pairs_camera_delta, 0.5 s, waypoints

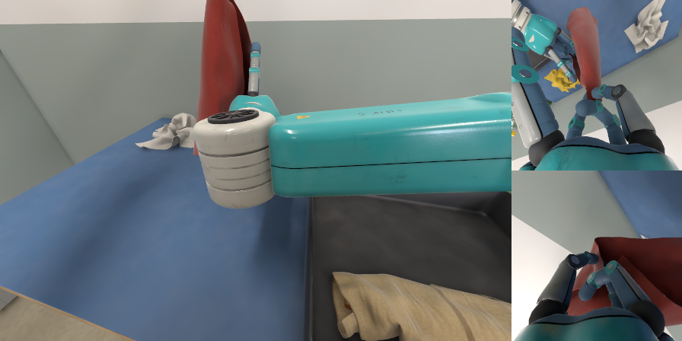R 2 -107 362, 8 -44 89, -100 -3 7, 0, tips 0 -6 122, -18 0 79, 0 7 122, -101 0 103. L -61 -255 250, 5 60 80, -100 3 5, 0, tips 0 -1 117, 98 0 106, 0 -13 126, 17 0 79. Base. Head 11 35. Camera 276, 0 -81 -58

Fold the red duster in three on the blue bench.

R: position x=+2 y=-13 z=-18 rotation rx=-7.5 ry=+0.5 rz=-11.3 thumb thumb_x=+0 thumb_y=+4 thumb_z=-3 index index_x=+0 index_y=+0 index_z=+0 middle middle_x=+0 middle_y=-4 middle_z=-2 ring ring_x=+0 ring_y=+0 ring_z=+0 | L: position x=-22 y=-2 z=+1 rotation rx=+1.9 ry=+8.3 rz=+12.0 grip=+1 thumb thumb_x=+0 thumb_y=+0 thumb_z=-1 index index_x=+0 index_y=+0 index_z=+1 middle middle_x=+0 middle_y=+3 middle_z=-1 ring ring_x=+0 ring_y=+0 ring_z=+0 | base forward=+0 left=+0 turn_left=+0.0 | head pan=-0.1 tilt=+0.1
